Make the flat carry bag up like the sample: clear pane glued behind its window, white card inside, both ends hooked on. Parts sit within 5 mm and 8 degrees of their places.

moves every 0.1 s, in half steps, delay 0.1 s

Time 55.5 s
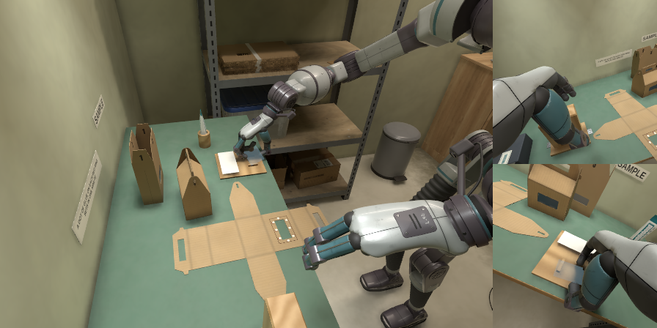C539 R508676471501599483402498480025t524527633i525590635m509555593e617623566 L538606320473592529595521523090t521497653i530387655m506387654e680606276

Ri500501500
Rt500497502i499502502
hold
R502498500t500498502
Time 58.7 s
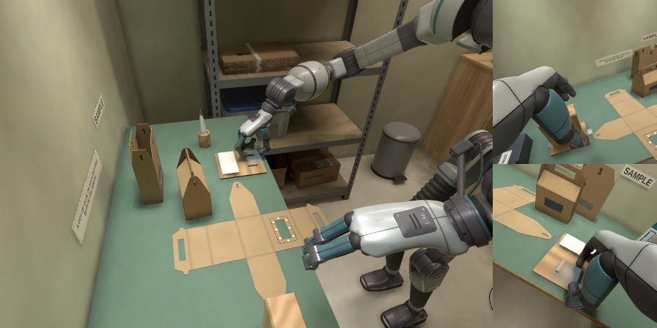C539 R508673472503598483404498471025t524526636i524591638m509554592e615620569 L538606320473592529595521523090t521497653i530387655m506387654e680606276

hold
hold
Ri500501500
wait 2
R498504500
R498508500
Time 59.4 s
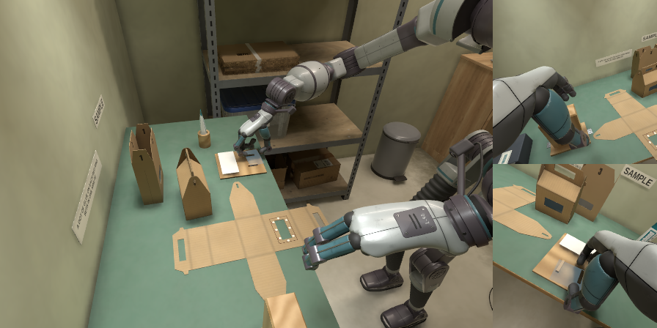C539 R509673472503598483404498471028t524525633i525592635m509554592e615620569 L538606320473592529595521523090t521497653i530387655m506387654e680606276

R498510500
R500508500
R500508500
R500506500
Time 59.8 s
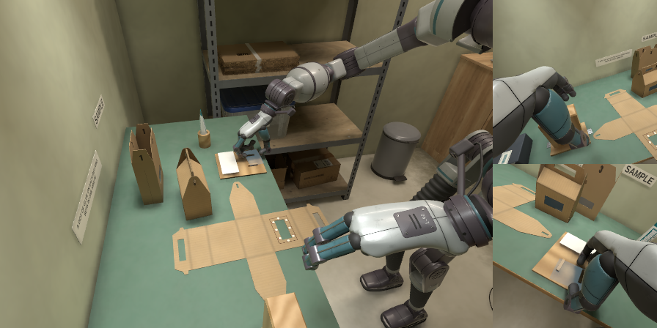C539 R508675472503598483404498471028t524525633i525592635m509554592e615620568 L538606320473592529595521523090t521497653i530387655m506387654e680606276

R500504500
hold
hold
R500498500500500502500
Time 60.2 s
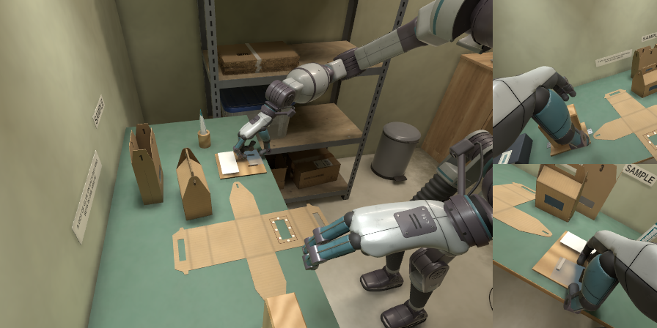C539 R508675472503598483404498471028t524525633i525592635m509554592e616621568 L538606320473592529595521523090t521497653i530387655m506387654e680606276

R500494500
R500490500500500504500
R500490500498500504500t500501500i500498500
R502492502497500506500t500502500
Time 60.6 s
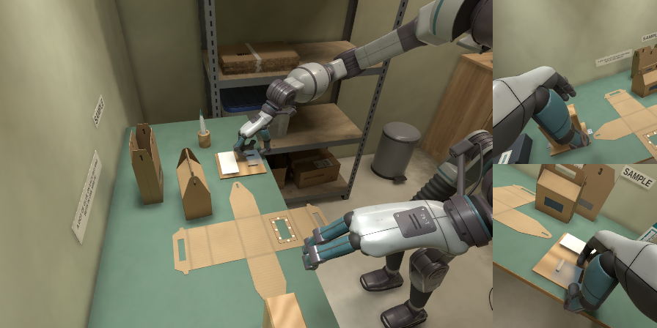C539 R508674472501598482404496471028t524525633i525592635m509554592e616620568 L538606320473592529595521523090t521497653i530387655m506387654e680606276

R504494502497500506500t500503500i500497500m500500499
R506498501499500506500t500501500i500499500
R506502501499500506500t501499500i500501500m500501500
R502506500t500497500i499503500m500500501
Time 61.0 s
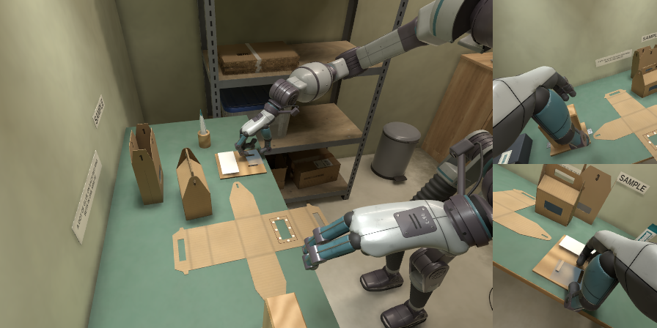C539 R509673472497598481405491471025t524527633i525590635m509554592e618620570 L538606320473592529595521523090t521497653i530387655m506387654e680606276

R500508500i500503500
R500510500
R500508500
R498506500
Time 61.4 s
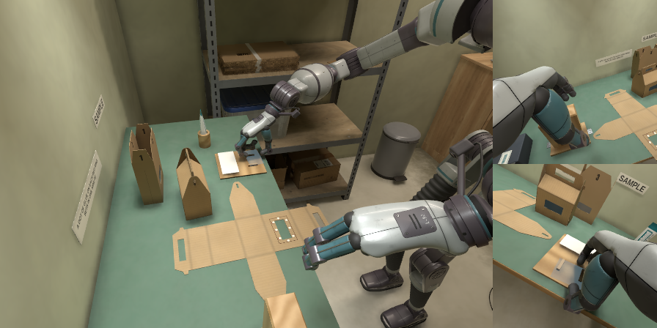C539 R509675472496598481405491471029t524524633i525593635m509554593e620621570 L538606320473592529595521523090t521497653i530387655m506387654e680606276

R494502499
R492500497
R492500497
R496502498500500496500
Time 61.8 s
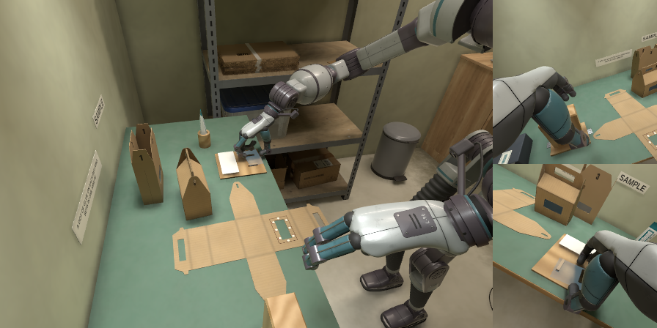C539 R508675472496598481405490472029t524524633i525593635m508554593e619622569 L538606320473592529595521523090t521497653i530387655m506387654e680606276

R498502500501500492500
R498502500503500490500
R498502500503500492500
hold
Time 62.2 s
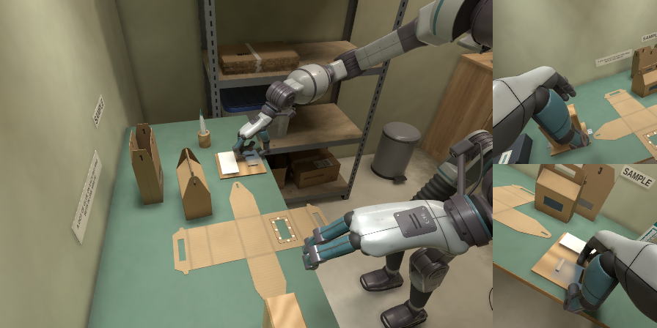C539 R507676471501598482404496471029t524524633i525593635m508554593e617621568 L538606320473592529595521523090t521497653i530387655m506387654e680606276

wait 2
Ri500499500
Rt500503500i500497499m500500498
Ri500497500m500500501
Rt500501500i500499500m500500499
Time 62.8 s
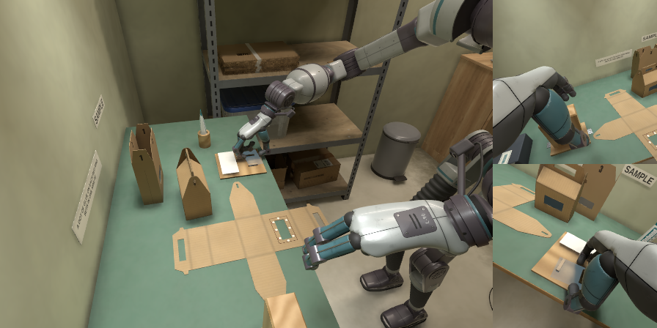C539 R507676471502598482404497471028t524524633i525592635m509554592e616621567 L538606320473592529595521523090t521497653i530387655m506387654e680606276

Rt500503500i500497500m500500497
hold
Ri500496499m500500496
R500500500t501504499m500500496
